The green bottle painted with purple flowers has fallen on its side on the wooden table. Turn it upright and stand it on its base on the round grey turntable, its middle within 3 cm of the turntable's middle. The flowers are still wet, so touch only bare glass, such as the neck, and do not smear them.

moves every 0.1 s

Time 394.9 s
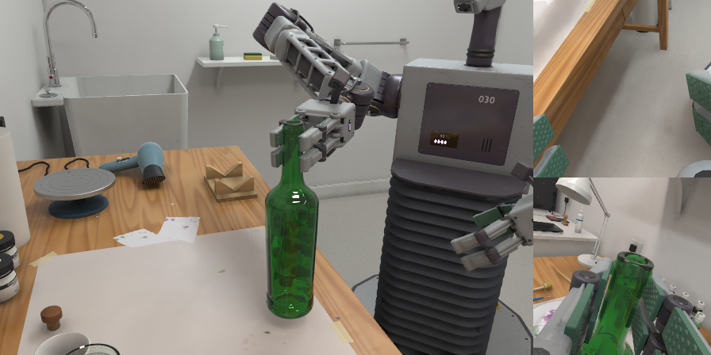C521 R509546399453509412412501547030e508516544 L587592418438564545561503579112e701599438

R502482501e498504499
R500490501
R500495501
hold
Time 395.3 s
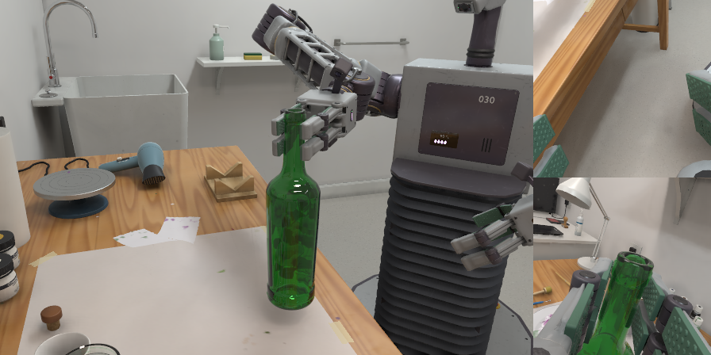C521 R509543399454509412412502547030e507517545 L587592418438564545561503579112e701599438

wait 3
R499498501
hold
R499498502
hold
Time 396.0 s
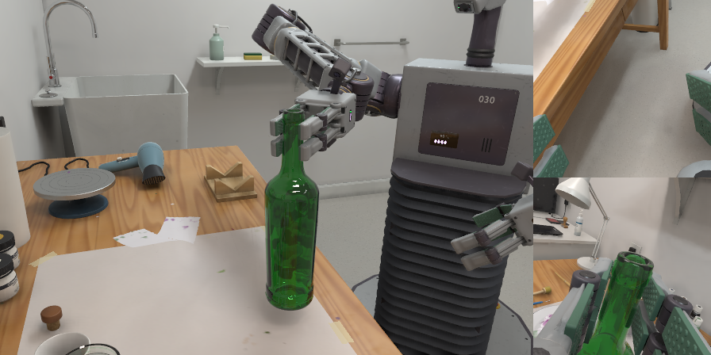C521 R509543399453509412412502547030e507517545 L587592418438564545561503579112e701599438

hold
hold
R501491501
R500484503
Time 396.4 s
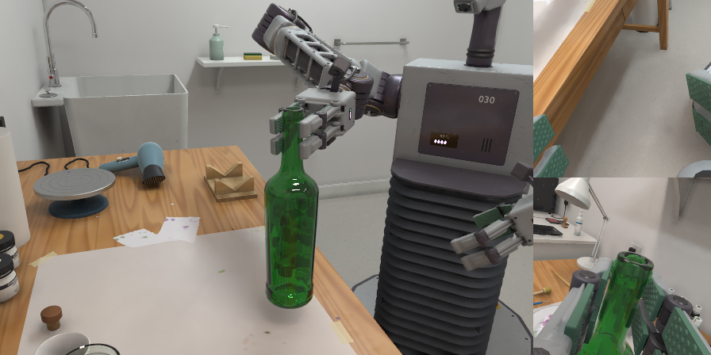C521 R508541399453509412412502547030e507516545 L586592418438564545561503579112e701599438

R495474507499501501500
R489470511499503501500
R481469518499504500500
R473473524499505500500
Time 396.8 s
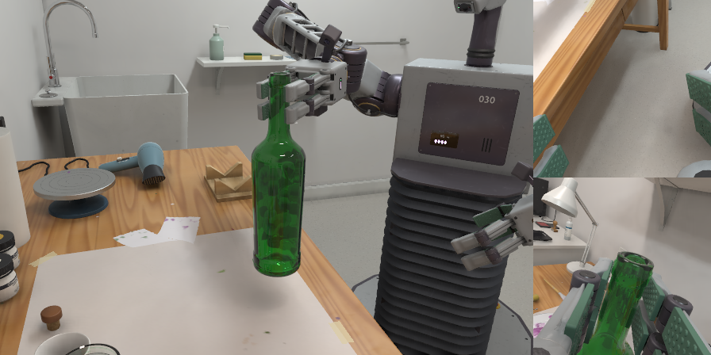C521 R502530405450508414414502551030e508513551 L587592418438564545561503579112e701599438

R465479531499506501500
R460485534499508501500
R458491536499508500500
R457496537500508500500
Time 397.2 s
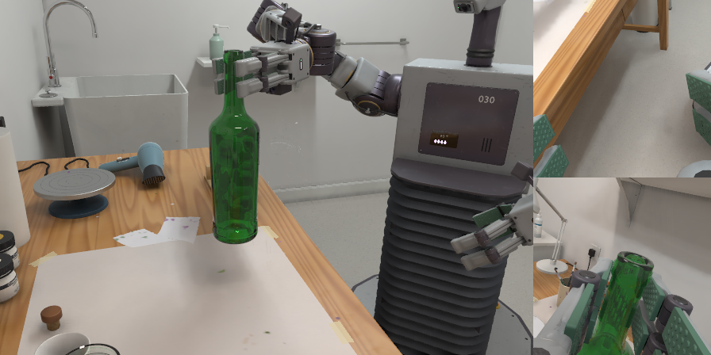C521 R485526420441508420420501560030e503513564 L586592418438564545561503579112e701599438

R457497537500508501500
R457497537499509501500
R457497537499509500500
R458497536500508500500
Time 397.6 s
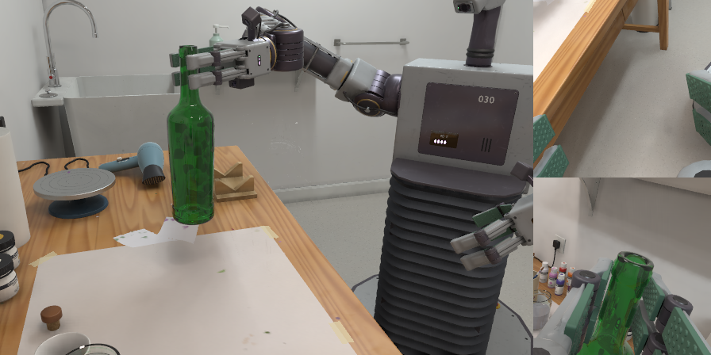C521 R469526434432508427427500568030e499518577 L586592418438564545561503579112e701599438

R458497536499508500500
R458497536499508500500
R458497537500508500500
R458496537500508500500
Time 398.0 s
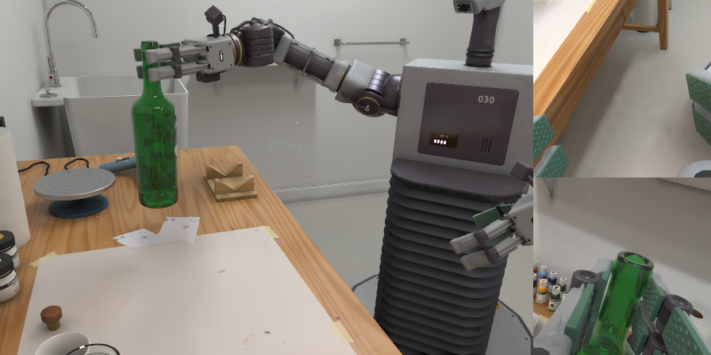C521 R450526449424508435435500576030e497525588 L586592419438564545561503579112e701599438

R458497536499508500500e495519517
R458496536499508501500
R458497536499508501500
R459496536499507500500
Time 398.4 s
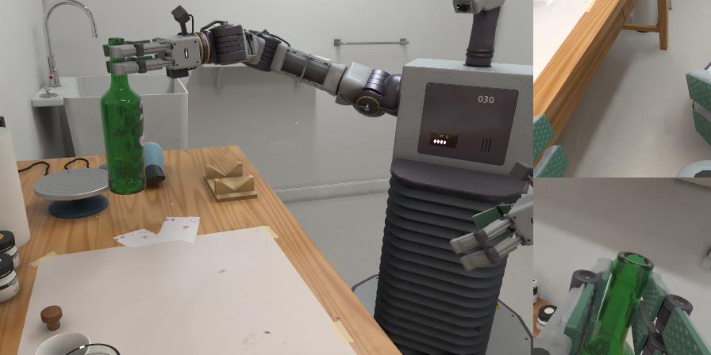C521 R429526467417507445445500584030e495534596 L586592419438565545561503579112e701599438

R459496536499507500500
R458496536500507500500
R458496536500508500500
R459496536500507500500
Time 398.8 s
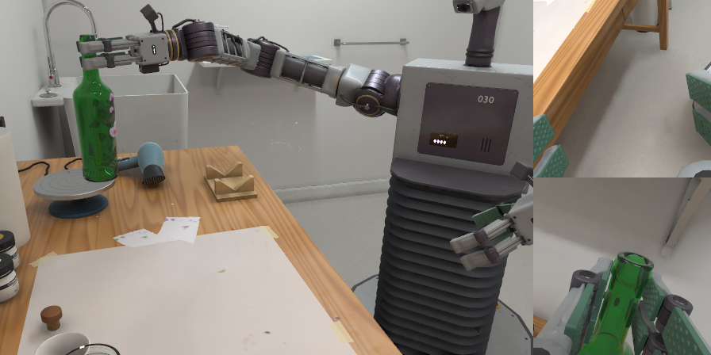C521 R410526482411508454454500589030e495539601 L586592419438565545561503579112e701599438

R460496536499507500500
R460498536499507500500
R464501532500505500500
R471504526500503500500
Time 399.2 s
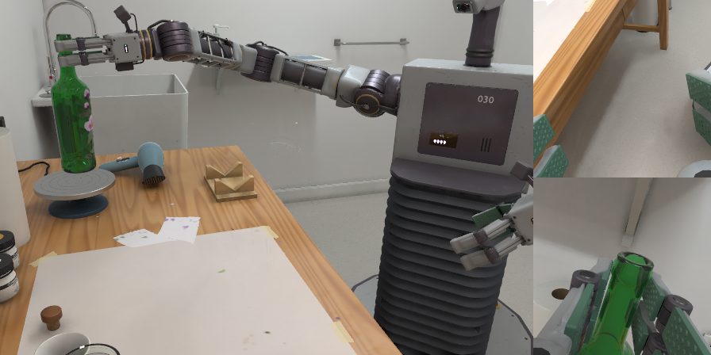C521 R393527497408508462462501592030e495543604 L586592419438565545561503579112e701599438

R482506518499502500500
R491509511
R497509505
R501508502
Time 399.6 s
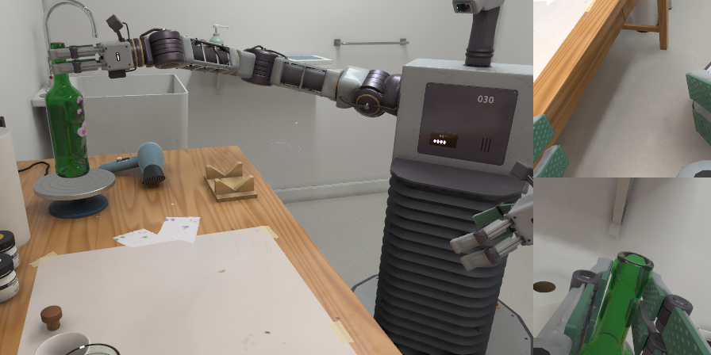C521 R388532501407507463463501593030e495546606 L586592419438565545561503579112e701599438

hold
hold
R502496500
hold
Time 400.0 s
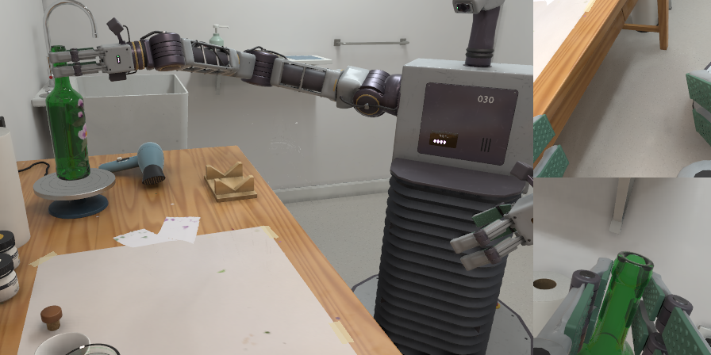C521 R388533501407508463463501593030e495547606 L586592419438565545561503579112e701599438

hold
R502499501501500500500
R502500501502500500500
R502501501
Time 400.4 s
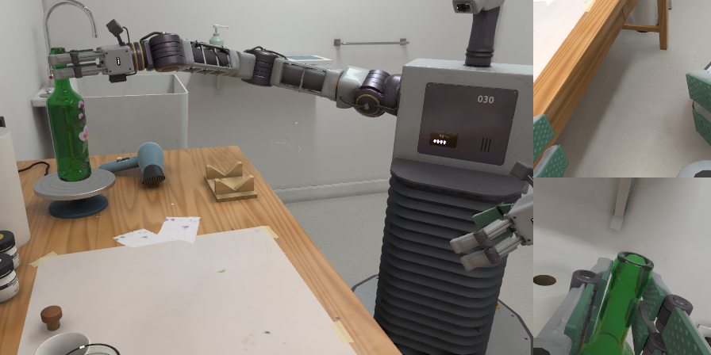C521 R388535501407509463463500593030e495547606 L586592419438565545561503579112e701599438

R502502501
R502503501
R502502501
R502502501
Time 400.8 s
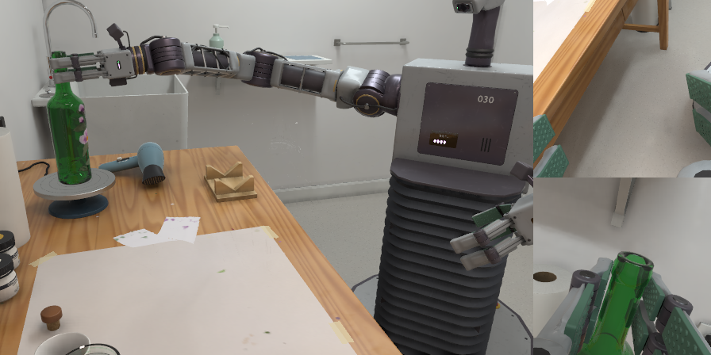C521 R388536501407508463463500593030e495548606 L586592419438565545561503579112e701599438

R502504501
R501497501
hold
hold
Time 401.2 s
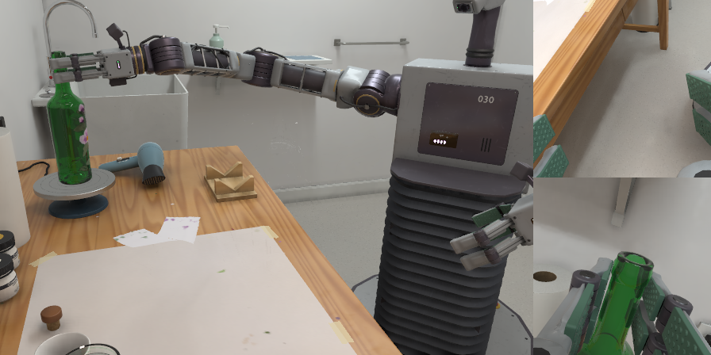C521 R388536501408509463463500593030e495548606 L586592419438565545561503579112e701599438

R503497501
hold
hold
hold
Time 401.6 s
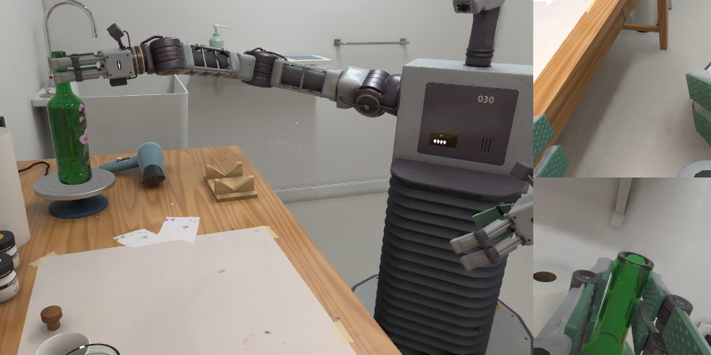C521 R388536501407509463463500593030e495548606 L586592419438565545561503579112e701599438

R502497500500500500528
hold
hold
R501499501
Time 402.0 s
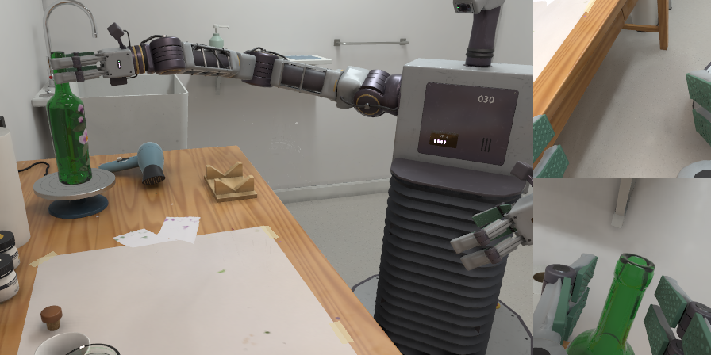C521 R388536501407509463463500593058e495548606 L586592419438565545561503579112e701599438

R501499501
hold
R504497502500500500521
R509497504
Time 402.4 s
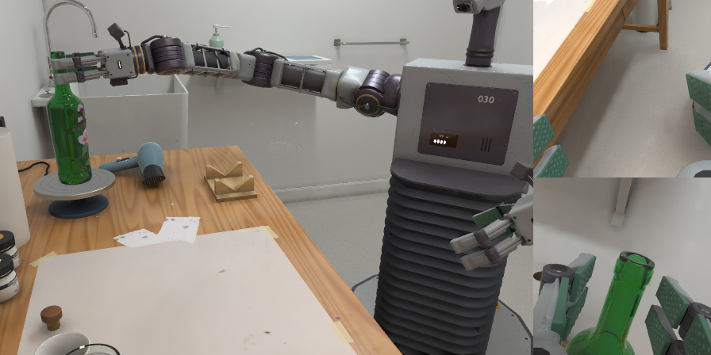C521 R389536501408509463463500593066e495548606 L586592419438565545561503579112e701599438

R517496507500500500537
R529494513
R539491517500500500520
R544490519
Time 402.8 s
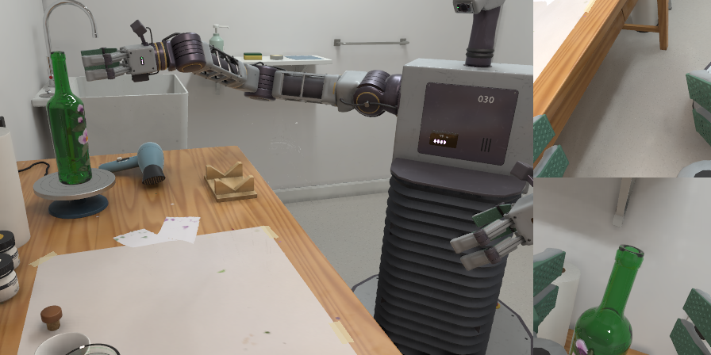C521 R402534506408509463463500593110e496560612 L586592419438565545561503579112e701599438

R544489518
R542489517
R536489515
R526491511e504509505
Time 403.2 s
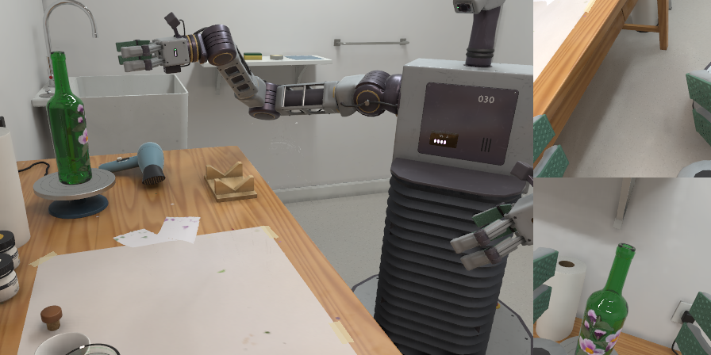C521 R417531512408509463462500593112e499575616 L586592419438565545561503579112e701599438

R516494506e502502503
R507497503
hold
hold
hold
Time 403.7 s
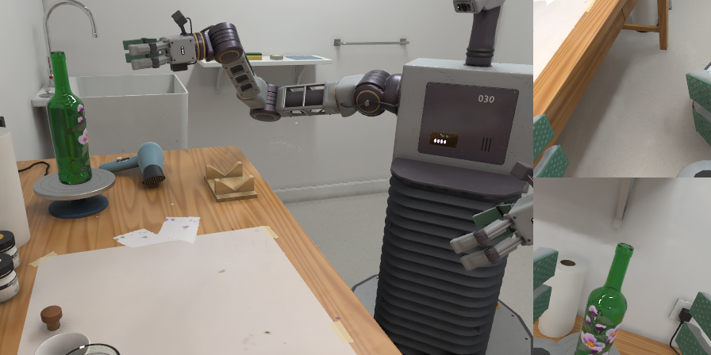C521 R421530514408509463463500593112e500576617 L586592419438565545561503579112e701598438

R502498500500500501500
hold
hold
hold
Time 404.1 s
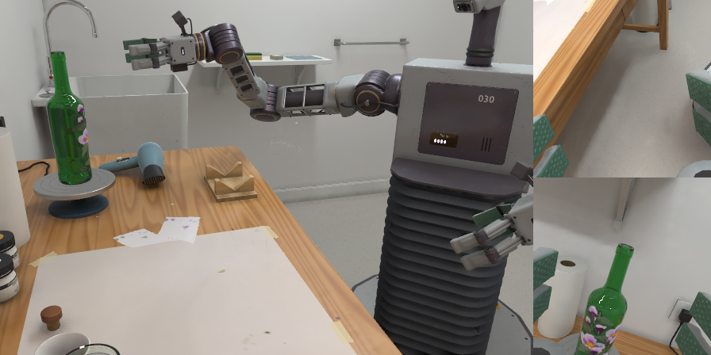C521 R421530514408508463463499593112e500577617 L586592419438565545561503579112e701598438

hold
hold
hold
hold
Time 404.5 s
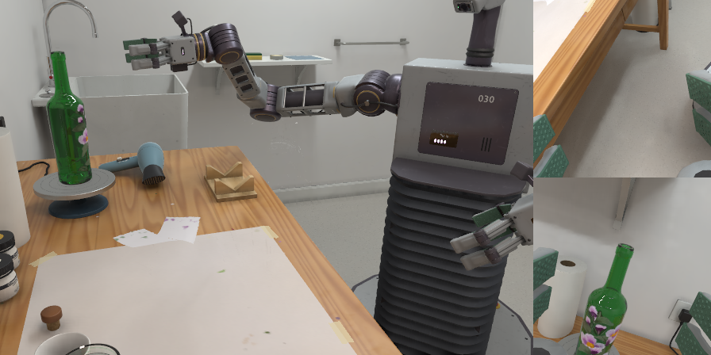C521 R421530514408508463463499593112e500577617 L586592419438565545561503579112e701598438

hold
hold
hold
hold
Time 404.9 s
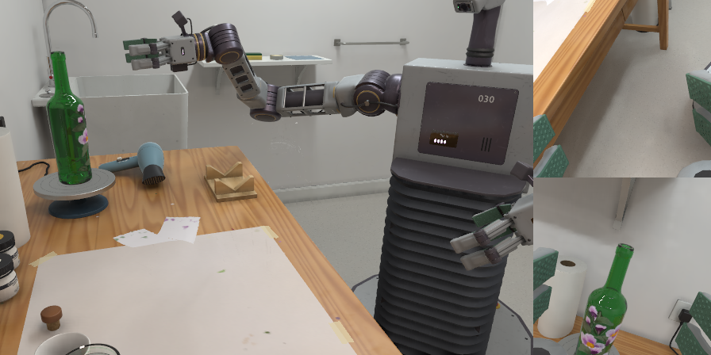C521 R421530514408508463463499593112e500577617 L586592419438565545561503579112e701598438

done
